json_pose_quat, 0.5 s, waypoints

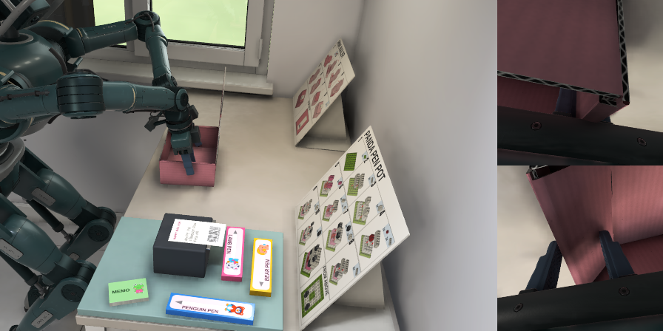R 506 -114 839, 22 8 -97, -1 100 8, 46. L 513 99 802, 50 0 -87, 1 100 0, 9. Base. Camera 587 -1276 1534, 6 86 -51, 100 -2 8
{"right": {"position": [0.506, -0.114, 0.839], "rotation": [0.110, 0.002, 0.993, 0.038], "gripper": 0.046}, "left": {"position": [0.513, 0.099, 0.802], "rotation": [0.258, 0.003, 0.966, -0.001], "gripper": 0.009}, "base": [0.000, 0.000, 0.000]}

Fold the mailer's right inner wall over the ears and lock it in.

{"right": {"position": [0.516, -0.122, 0.810], "rotation": [0.259, 0.000, 0.966, -0.006], "gripper": 0.037}, "left": {"position": [0.516, 0.099, 0.790], "rotation": [0.279, 0.001, 0.960, 0.001], "gripper": 0.000}}
